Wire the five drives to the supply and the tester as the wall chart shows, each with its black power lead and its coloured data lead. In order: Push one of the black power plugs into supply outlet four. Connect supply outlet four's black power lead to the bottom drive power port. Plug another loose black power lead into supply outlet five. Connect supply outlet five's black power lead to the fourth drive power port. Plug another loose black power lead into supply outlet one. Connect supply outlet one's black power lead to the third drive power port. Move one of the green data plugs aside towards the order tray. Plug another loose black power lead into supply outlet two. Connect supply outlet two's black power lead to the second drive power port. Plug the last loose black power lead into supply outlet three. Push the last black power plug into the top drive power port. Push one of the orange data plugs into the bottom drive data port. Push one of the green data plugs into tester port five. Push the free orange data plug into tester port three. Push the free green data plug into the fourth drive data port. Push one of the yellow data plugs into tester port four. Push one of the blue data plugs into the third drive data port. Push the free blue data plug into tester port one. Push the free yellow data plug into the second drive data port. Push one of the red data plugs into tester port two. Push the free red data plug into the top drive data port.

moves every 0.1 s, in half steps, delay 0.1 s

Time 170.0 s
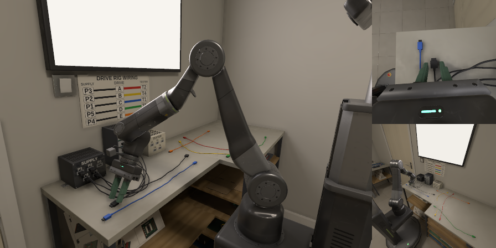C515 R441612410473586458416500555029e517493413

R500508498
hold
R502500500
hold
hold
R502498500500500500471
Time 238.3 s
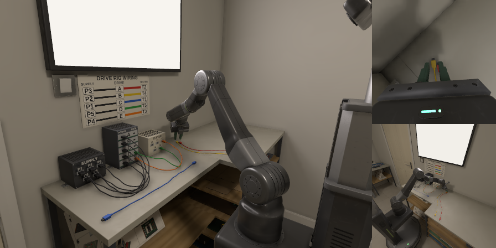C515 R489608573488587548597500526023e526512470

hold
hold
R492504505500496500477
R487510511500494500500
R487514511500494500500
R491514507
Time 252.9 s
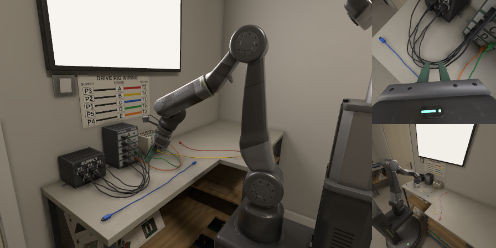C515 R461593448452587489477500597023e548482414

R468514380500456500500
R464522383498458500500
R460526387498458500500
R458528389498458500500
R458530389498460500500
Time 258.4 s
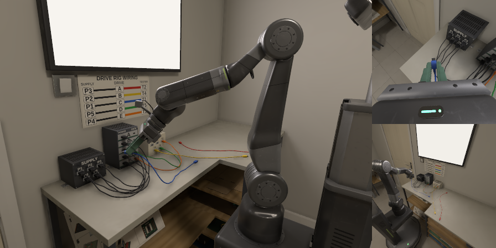C515 R451571426432573490486500599013e567480405

R513482561500544504500
R510492551502538502500
R505496540502530500500
R505500540500530500500
R508502549500534500500
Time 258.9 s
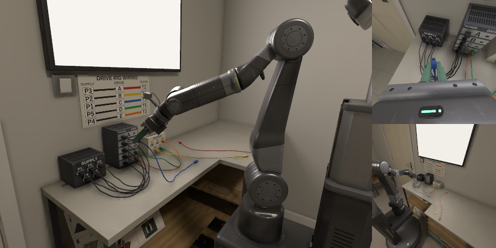C515 R455566441431571516523500597013e571480405

R508504566500540498500
R505510580498544496500
R501516580495536494500
R498518566495522492500
R493524557495510490500
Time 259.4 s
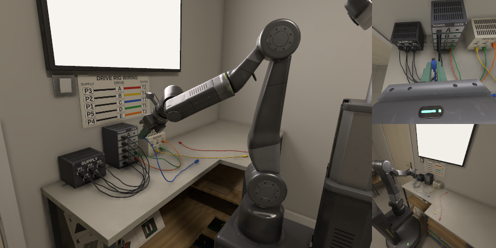C515 R456569459443573536554500584013e563480406

R487538561493502487500
R482558570489500485500
R480574574488500483500
R480576572490500483500
R480564566493500487500
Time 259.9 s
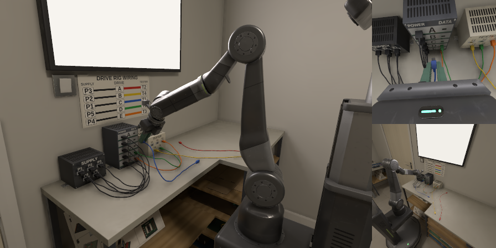C515 R452582476454583532557500582013e544483415

R479544554495500492500
R481524540
R486508523
R489500511
R492498505
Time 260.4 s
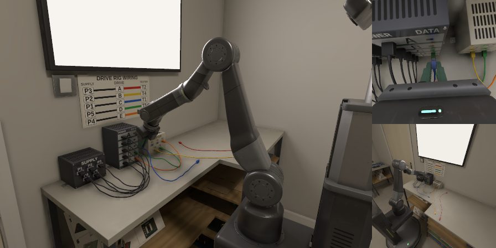C515 R447593490460587529557500582013e529489425

hold
R500498500
hold
hold
hold
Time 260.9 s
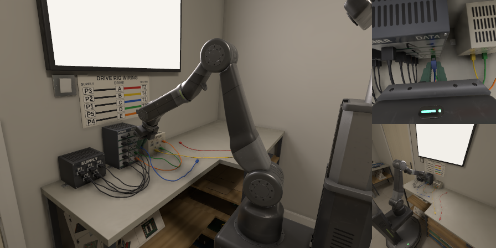C515 R446593491460587529557499582013e528489425

hold
hold
R502498498
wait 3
R492498505
R485498509498502502500
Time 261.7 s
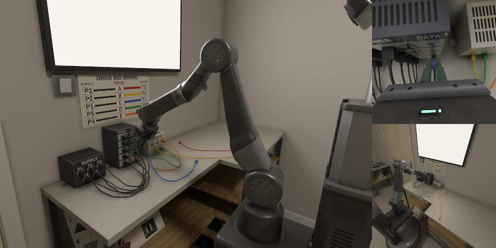C515 R446593490460587529557499582013e528489425

R485500509
R489500507
R489498509
R487500511
R481500514
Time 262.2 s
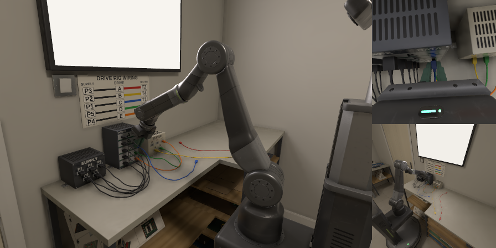C515 R442593493460587528558501581013e525491427

R477500516502500502500
hold
R485500511
R494500505
R504500498
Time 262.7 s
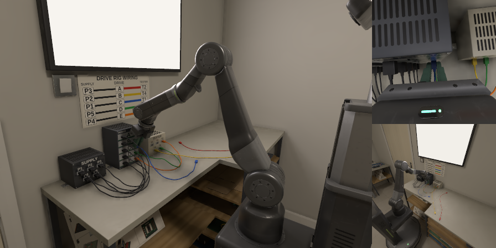C515 R441593493461588527558500581013e524492428

R506500495
hold
R506498497
hold
R506498497500500500510
hold
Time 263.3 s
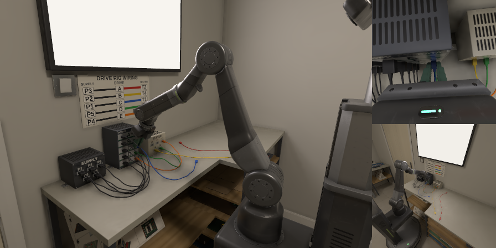C515 R441593493459587529558500581013e525491427

hold
hold
hold
hold
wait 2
R504496498
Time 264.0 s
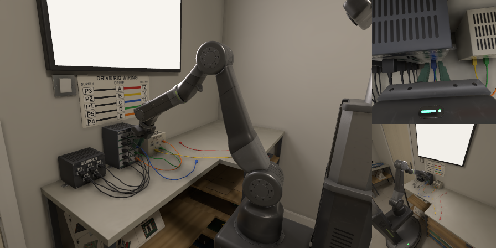C515 R442593493459586529558500581023e525491427

R514484495500502498500
R531472491500508500500
R560480493500520500500
R582500499500534500500
R601516505500544500500
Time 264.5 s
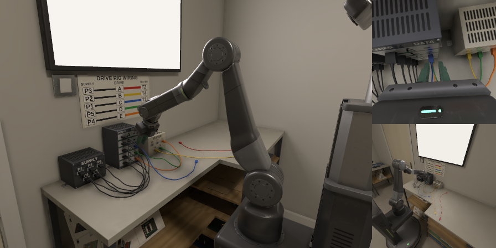C515 R449589492461587532564500577023e531488424

R611524508500550500500
R617526508500552500500
R617526508500552500500
R617526510500554500500
R615526510500554500500
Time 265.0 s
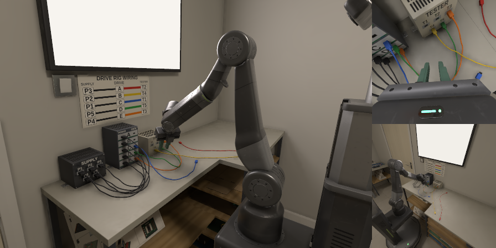C515 R478595493479587545591500542023e541484421

R615528508500554498500
R613526508500552498500
R601526509502546500500
R585526509502538500500
R557526509500526498500
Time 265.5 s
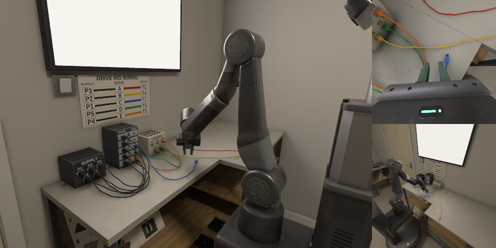C515 R508602496502587550600500495023e546483422

R531522509500514498500
R513516507500506500500
R504510504
R502506502
R500502502500500500500
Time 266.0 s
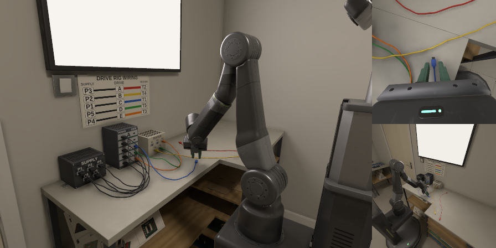C515 R517608498509587549598500482023e545485426

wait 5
R500500500
hold
hold
hold
R500514502
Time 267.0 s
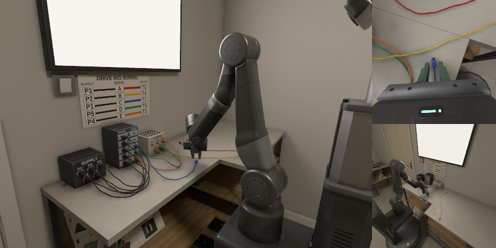C515 R517608498509587549598500482023e544485427

R500526504
R501528506
R500520504
R502512502
R500506500
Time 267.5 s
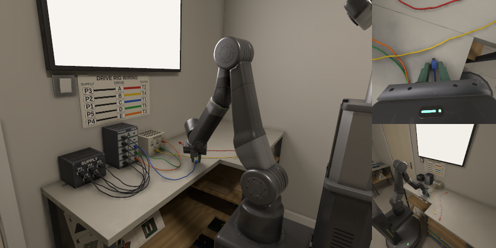C515 R517614500509587549598500482023e541487431

R500502500
hold
hold
hold
R500500500500500500477
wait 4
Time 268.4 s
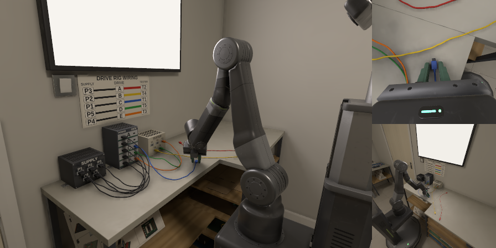C515 R516615500509587549598500482023e540487432

hold
R498488500500498500500
R494468501500494500500
R480460504500486500500
R463466509500474500500
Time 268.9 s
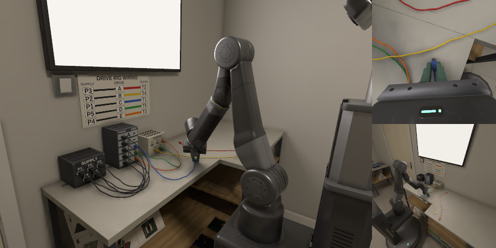C515 R516612500508587549599500484013e542486430

R443474515500462500500
R431478518500454500500
R427480520500450500500
R427480520500452500500
R431480518502454502500
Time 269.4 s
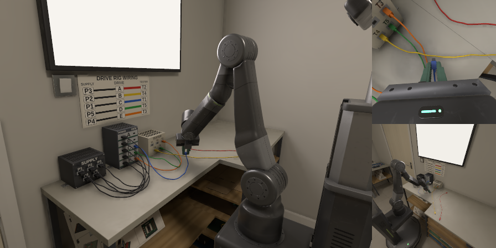C515 R500605504491587548598500519013e542486428

R437482517502456502500
R443484515500460500500
R443486515500462498500
R443484515500460500500
R441484515500458500500
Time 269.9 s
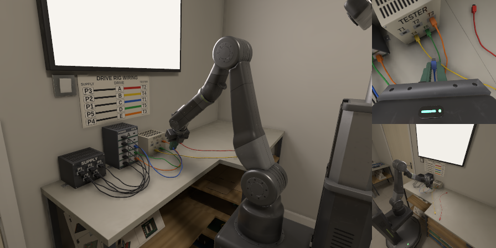C515 R483600510473587542583500555013e539487430

R439492513500460500500
R437502514500464500500
R447508511500472500500
R463508509500484500500
R476504506500492500500
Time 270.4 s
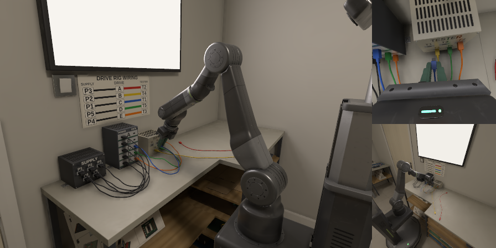C515 R467599514461587530560500580013e532491437

R488500503
R494498503
R498498502
hold
R500498500
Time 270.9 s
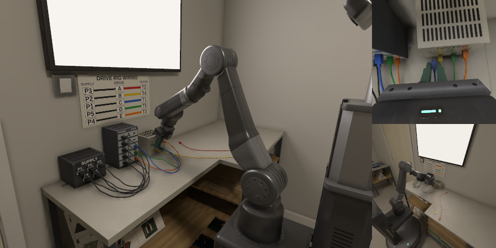C515 R463600515460587528557500582013e530493439

hold
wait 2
R494498503
R487498507500500502500
R485500509
R489500509
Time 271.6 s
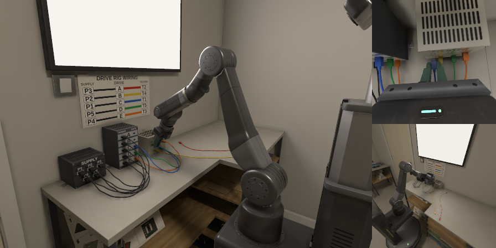C515 R461600516459587528558500582013e529493439

R489498507
R485498509
R481498512
R475500516
R479500514
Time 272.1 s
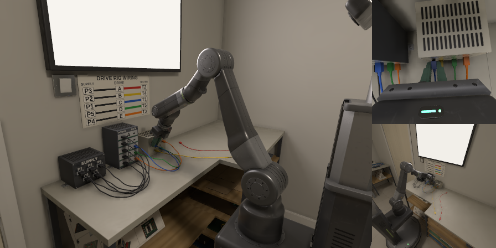C515 R459600518460588527558501582013e527495441

R485498509
R494498503
R504498498
R506498495
R506498495
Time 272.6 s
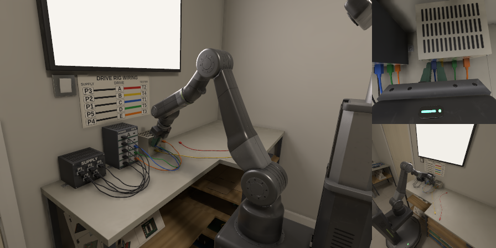C515 R459600518459587528558500582013e527495441

hold
hold
R506498495500500500510
hold
hold
hold
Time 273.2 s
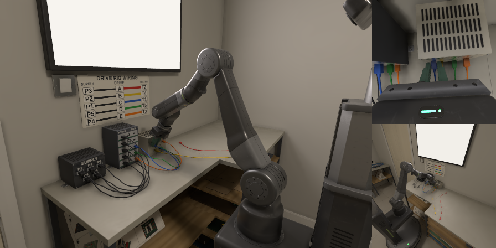C515 R459600518459586529558500582023e527494441

hold
hold
R508490495500502500500
R521474490500506500500
R541468488500514500500
R562480493500528500500
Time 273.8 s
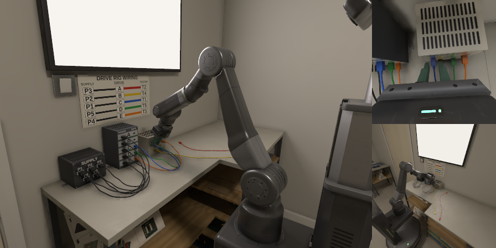C515 R461598517459586530559500581023e529493439

R578494499500540500500
R587502503500548500500
R593506504500552498500
R595506502500554498500
R595506502502554500500
